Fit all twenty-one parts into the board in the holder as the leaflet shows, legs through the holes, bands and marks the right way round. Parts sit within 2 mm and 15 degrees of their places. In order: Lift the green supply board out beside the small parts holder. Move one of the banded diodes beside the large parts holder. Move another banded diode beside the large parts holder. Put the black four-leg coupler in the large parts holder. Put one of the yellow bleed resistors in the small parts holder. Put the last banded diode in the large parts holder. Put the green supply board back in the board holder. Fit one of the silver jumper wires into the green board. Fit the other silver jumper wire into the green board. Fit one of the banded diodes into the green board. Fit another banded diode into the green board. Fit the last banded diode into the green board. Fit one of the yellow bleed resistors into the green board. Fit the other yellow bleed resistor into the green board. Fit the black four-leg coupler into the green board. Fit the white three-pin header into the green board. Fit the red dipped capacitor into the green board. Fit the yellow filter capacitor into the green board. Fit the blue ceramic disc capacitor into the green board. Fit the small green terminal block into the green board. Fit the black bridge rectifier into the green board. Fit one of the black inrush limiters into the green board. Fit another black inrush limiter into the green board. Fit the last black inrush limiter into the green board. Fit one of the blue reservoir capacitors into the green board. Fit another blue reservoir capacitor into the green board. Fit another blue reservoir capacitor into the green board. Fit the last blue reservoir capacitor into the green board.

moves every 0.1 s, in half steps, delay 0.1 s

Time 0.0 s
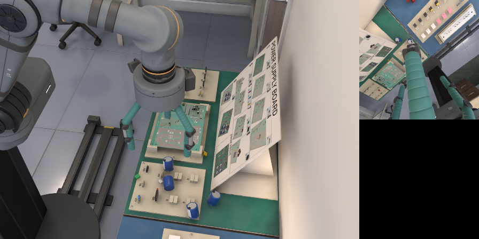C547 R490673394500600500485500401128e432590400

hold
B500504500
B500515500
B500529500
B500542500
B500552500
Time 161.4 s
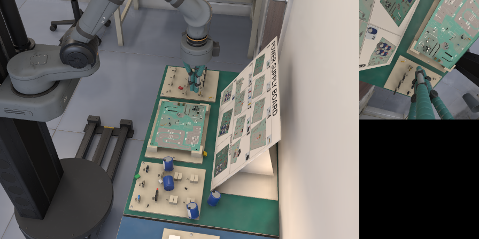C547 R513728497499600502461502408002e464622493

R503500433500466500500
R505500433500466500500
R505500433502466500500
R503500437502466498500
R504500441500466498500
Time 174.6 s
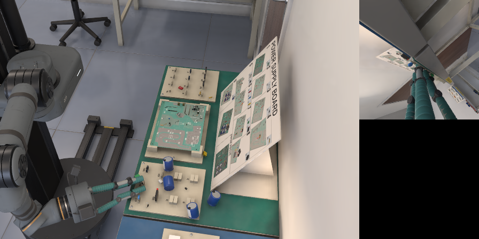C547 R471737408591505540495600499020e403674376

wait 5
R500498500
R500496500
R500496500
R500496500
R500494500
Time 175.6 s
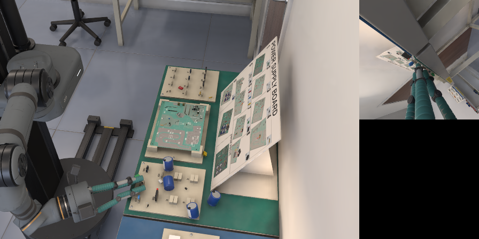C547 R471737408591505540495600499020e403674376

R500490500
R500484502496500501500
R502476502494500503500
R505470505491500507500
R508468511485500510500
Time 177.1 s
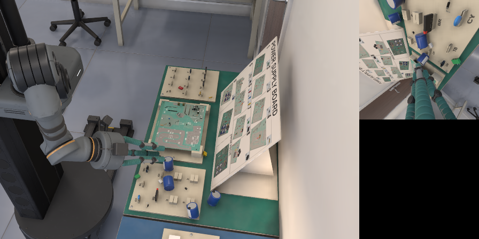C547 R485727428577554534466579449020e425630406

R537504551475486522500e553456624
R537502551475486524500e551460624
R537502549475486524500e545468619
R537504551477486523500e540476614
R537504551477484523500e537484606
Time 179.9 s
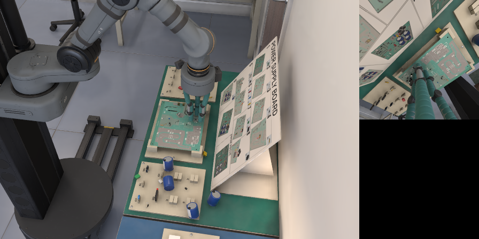C547 R513732470500600503483503401020e466624477

R500504500
R500504500
hold
hold
hold
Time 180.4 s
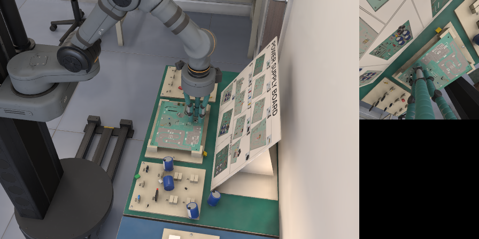C547 R513733470499600503483503401020e467624477

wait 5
R500502500500498498500
hold
R500502500
R500504500
R500504500502500500500
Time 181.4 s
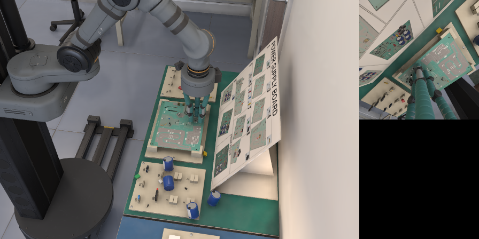C547 R513733470500600503484503401020e467624477

hold
R500502500
hold
hold
hold
hold
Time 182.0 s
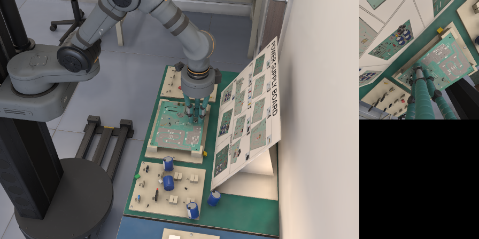C547 R513734470500600504484504401020e467625477

R500500500500500500504
hold
hold
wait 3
R500498500
R500494500
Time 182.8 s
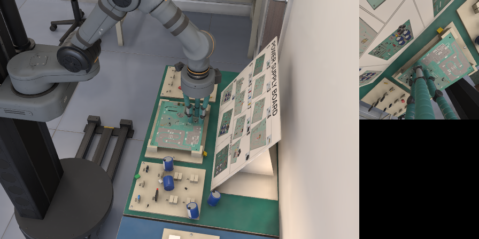C547 R513734470500600504484504401024e467625477

R500492500
R500490500
R500486500502500498500
R498480500501502496500
R495478497503506492500
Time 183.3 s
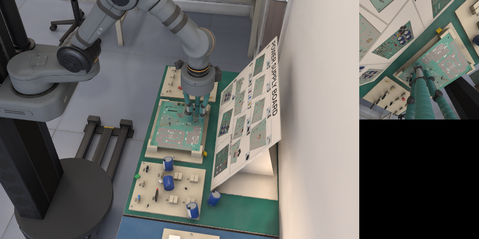C547 R514732470501600505484505401024e466623477

R495478493507510489503
R490482485510512484500
R483486480513516480500
R476490473515518478500
R473494467517518477500
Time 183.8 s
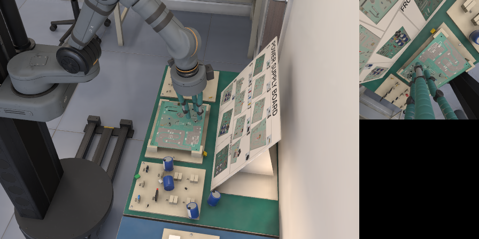C547 R511726467515598511475514404027e456618474

R471498466517518477500
R469498462519518477500
R467498462519518479500
R468498460521518479500
R468498460521518479500
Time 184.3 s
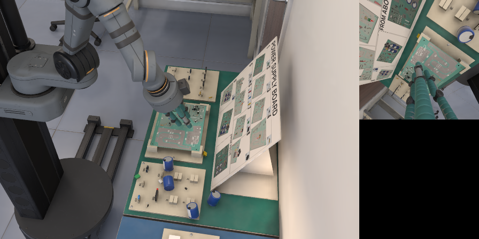C547 R503725457538590522464536414027e443614463

R466498458521516479500
R464498459521514479500e481516432
R466498458523514479500e480522430
R467498462523514479500e475528423
R466496458524514481500e468536418
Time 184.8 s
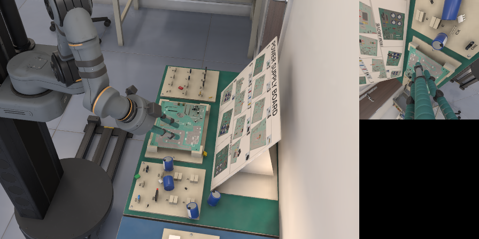C547 R494725445559574533462561431027e437617445

R464498457526512480500e460538415
R464498459526512482500e456544413
R464498460528512482500e450548418
R465498462528510482500
R467496462528508482500
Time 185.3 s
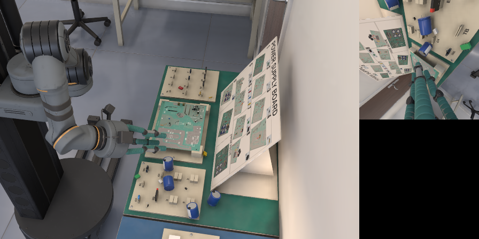C547 R484724434575552540467583454027e426628421

R469496464526508482500
R472502470524508483500
R476508475524506485500
R483514478522504487500
R485520482519502489500
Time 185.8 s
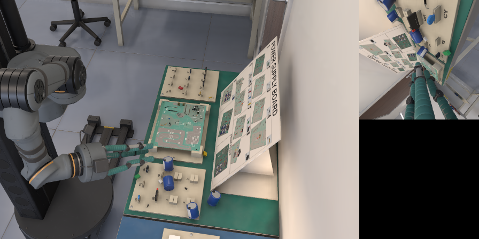C547 R476724424585528544479596479027e413644401

R490526489515502490500
R493532493513504492500
R497534496509502495500
R500532498
R500524500
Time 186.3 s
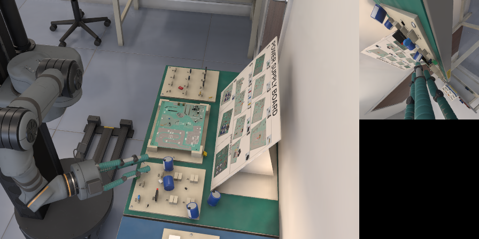C547 R474731421588514546488599494027e408662390

R500516500
R500508500
hold
hold
hold
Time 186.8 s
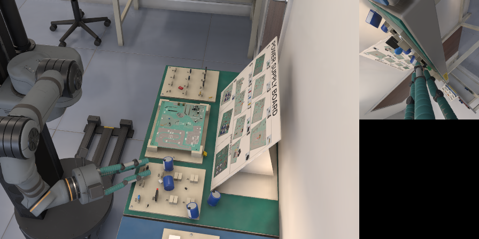C547 R474735421588514546488599493027e408665389

hold
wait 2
R500502500502500500500
R500506500
R502508500502500500500
R502508500
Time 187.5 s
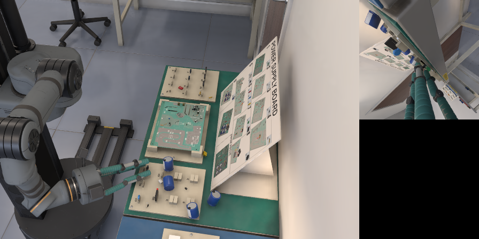C547 R474736421588513546488599495027e408666389

R500506500
hold
hold
hold
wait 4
R500502500497502505500
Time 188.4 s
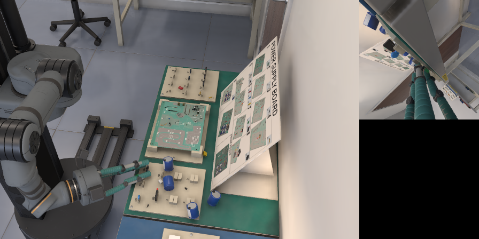C547 R474737421588513546488599495027e408668389

R500502498495504507500
hold
hold
R500500500
R500500500500500500491
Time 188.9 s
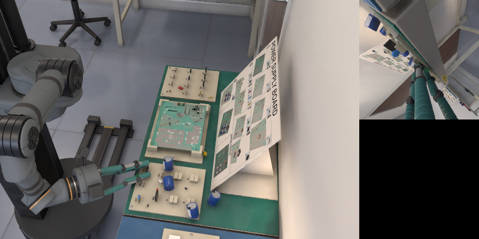C547 R474737421588517544485599493027e408665390

hold
R500500500
hold
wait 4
R500498500
R500496500
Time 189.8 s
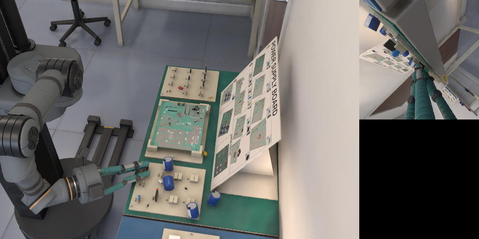C547 R474737421588517544485599493020e408665390

R500496500
R500496500
R500494500
R500490500
R500484502501500504500
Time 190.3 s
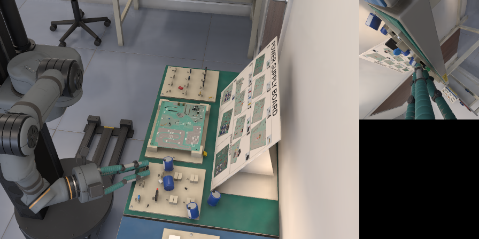C547 R474736421588517544485599493020e408664390

R503478504501500508500
R503472506500500512500
R504472512500500516500
R507476521499500522500
R510482531500502526500
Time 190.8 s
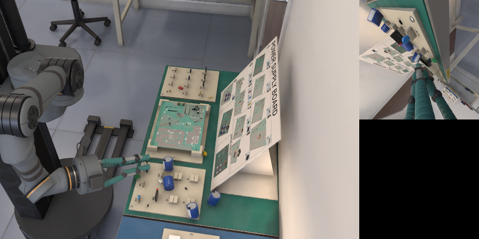C547 R474730422586525544475597493020e410652396

R513492539500502530500
R514498544500504532500
R517502550498504533500
R518504554499504534500e552444602
R518504554499506535500e552450616
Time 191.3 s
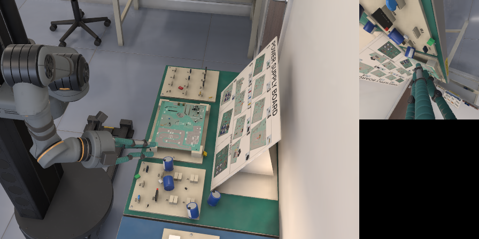C547 R478727434576550541448585492020e420632415

R518504554496506533500e549454618
R518502554496506533500e546460615
R518502554497508535500e542466615
R518502556497510535500e536474616
R518502558496510533500e528480617
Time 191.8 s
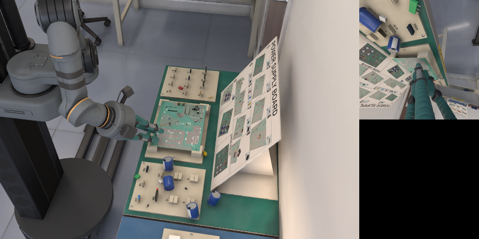C547 R482728449559574534423564494020e433620447

R518502556496510533500e524484604
R518502556495510535500e523486592
R518502554494510533500e519488578
R518502554494512531500
R515502552494512531500
